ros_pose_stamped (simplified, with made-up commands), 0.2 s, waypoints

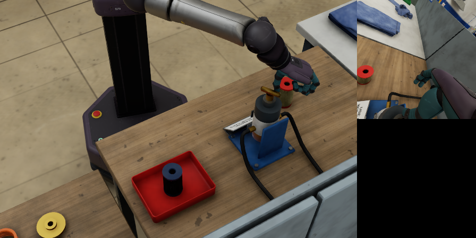R 654 382 244, 0 -1 -100, 17 99 -1, 62, tips 21 7 125, 24 84 125, 6 85 125, -10 40 66, -21 39 60. Camera 1494 -104 1238, -63 12 -77, 22 98 -2
pose: {position: {x: 0.6544, y: 0.3815, z: 0.2438}, orientation: {x: -0.084, y: -0.996, z: 0.003, w: 0.000}}
gripper: {position: 0.0621}
thumb: {thumb_x: 0.0215, thumb_y: 0.0074, thumb_z: 0.1248}
index: {index_x: 0.0239, index_y: 0.0845, index_z: 0.1253}
middle: {middle_x: 0.0059, middle_y: 0.0845, middle_z: 0.1250}
ring: {ring_x: -0.0098, ring_y: 0.0402, ring_z: 0.0661}
little: {little_x: -0.0210, little_y: 0.0388, little_z: 0.0598}

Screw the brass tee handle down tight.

pose: {position: {x: 0.6688, y: 0.3572, z: 0.2423}, orientation: {x: -0.066, y: -0.998, z: 0.002, w: -0.001}}
gripper: {position: 0.0563}
thumb: {thumb_x: 0.0154, thumb_y: 0.0134, thumb_z: 0.1247}
index: {index_x: 0.0239, index_y: 0.0844, index_z: 0.1253}
middle: {middle_x: 0.0059, middle_y: 0.0849, middle_z: 0.1247}
ring: {ring_x: -0.0099, ring_y: 0.0404, ring_z: 0.0656}
little: {little_x: -0.0216, little_y: 0.0387, little_z: 0.0599}
